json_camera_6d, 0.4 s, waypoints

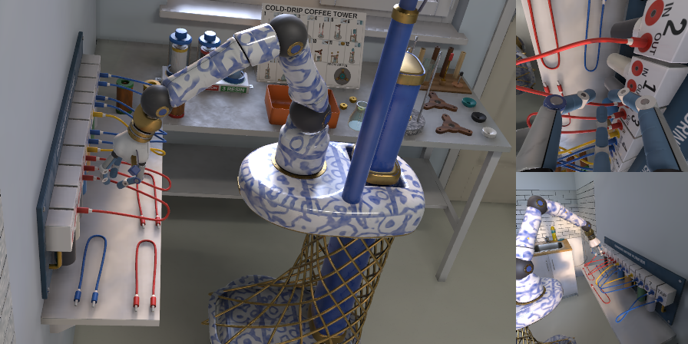R -348 16 1638, -49 69 53, -82 -57 -2, 23, tips 0 -20 146, 16 10 146, -17 10 147. Base. Camera 1253, 14 -79 -59
{"arm": {"position": [-0.348, 0.016, 1.638], "rotation": [-0.287, 0.447, -0.847, -0.820, -0.572, -0.024], "gripper": 0.023, "thumb": [0.000, -0.020, 0.146], "index": [0.016, 0.010, 0.146], "middle": [-0.017, 0.010, 0.147]}, "base": [0.000, 0.000, 0.000]}

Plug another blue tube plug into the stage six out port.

{"arm": {"position": [-0.335, 0.114, 1.542], "rotation": [-0.101, 0.561, -0.821, -0.949, -0.302, -0.089], "gripper": 0.022, "thumb": [0.000, -0.020, 0.147], "index": [0.016, 0.009, 0.147], "middle": [-0.017, 0.009, 0.147]}, "base": [0.000, 0.000, 0.000]}
